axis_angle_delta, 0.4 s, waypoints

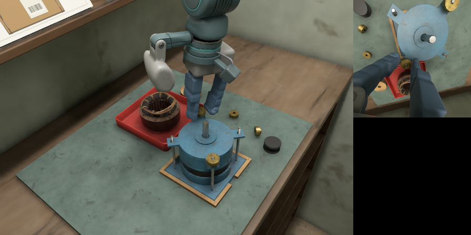R 536 -292 122, 11 9 -99, 74 66 14, 31. Camera 412 180 545, 25 -71 -66, -96 -28 -6

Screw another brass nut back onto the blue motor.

position: -1.1 0.5 -0.1; rotation: -0.01 0.00 1.00 52.9
